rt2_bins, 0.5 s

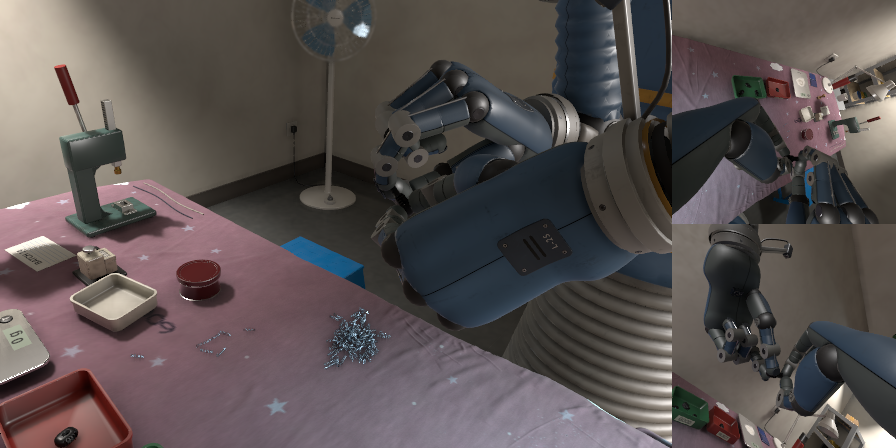R 681 -183 312, 69 -51 -51, 58 -3 81, 0, tips 29 63 175, 34 84 178, 11 71 108, -19 67 95. L 693 -129 302, -59 -74 -32, -73 33 60, 0, tips 25 -59 197, 30 -89 200, 11 -72 101, -19 -69 90. Camera 1108 131 530, -67 -59 -45, -67 74 3

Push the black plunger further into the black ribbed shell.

0 130 133 126 128 128 128 255 129 129 127 128 127 127 128 129 124 128 129 125 128 128 128 128 128 128 255 129 128 128 128 128 128 128 128 128 128 128 128
